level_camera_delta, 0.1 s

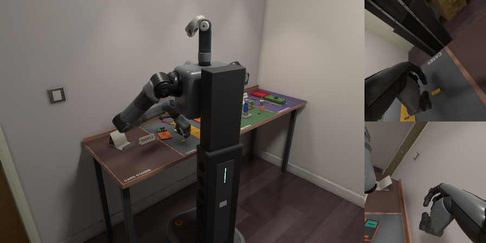R -120 509 1664, -35 94 2, -94 -35 -5, 5, tips 17 31 108, 25 61 109, 6 44 75, -13 40 66. L -1 747 1415, 8 97 23, -79 -7 60, 7, tips 17 -30 107, 25 -63 109, 6 -44 75, -13 -40 67. Base. Camera 793, -1 41 91, 100 1 0

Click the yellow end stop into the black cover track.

R500500500t500500500i500499500m500500500r500500500 L500501500499500501500t500500500i500500500m500500500r500501500 B500500500
